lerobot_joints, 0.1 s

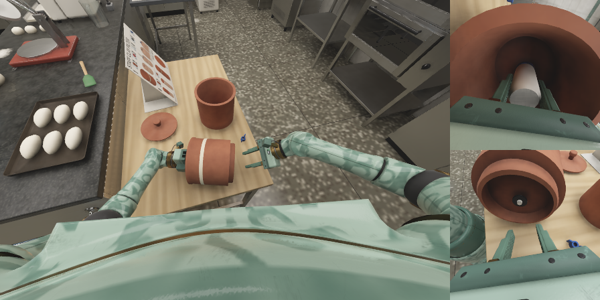R joints 29 51 -62 106 97 -46 -62, 358 -115 91, 9 73 -67, 96 11 25, 45. L joints 16 14 -22 62 142 -103 12, 360 52 92, -14 -99 0, 0 0 100, 49. Torso joints 430. Base. Camera 103 -4 649, 48 -4 -88, -7 -100 0
{"right_j1.pos": 29.0, "right_j2.pos": 50.5, "right_j3.pos": -62.0, "right_j4.pos": 105.7, "right_j5.pos": 97.1, "right_j6.pos": -46.2, "right_j7.pos": -61.8, "right_grip.pos": 41, "left_j1.pos": 15.7, "left_j2.pos": 14.1, "left_j3.pos": -22.2, "left_j4.pos": 62.2, "left_j5.pos": 142.3, "left_j6.pos": -102.8, "left_j7.pos": 11.9, "left_grip.pos": 45, "t1.pos": 430.4, "forward.pos": 0.0, "left.pos": 0.0, "turn_left.pos": 0.0}

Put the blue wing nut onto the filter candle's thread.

{"right_j1.pos": 33.7, "right_j2.pos": 49.7, "right_j3.pos": -64.3, "right_j4.pos": 105.1, "right_j5.pos": 92.2, "right_j6.pos": -52.5, "right_j7.pos": -58.4, "right_grip.pos": 41, "left_j1.pos": 15.7, "left_j2.pos": 13.9, "left_j3.pos": -22.3, "left_j4.pos": 62.1, "left_j5.pos": 141.7, "left_j6.pos": -102.4, "left_j7.pos": 11.7, "left_grip.pos": 36, "t1.pos": 431.9, "forward.pos": 0.1, "left.pos": 0.1, "turn_left.pos": 0.0}
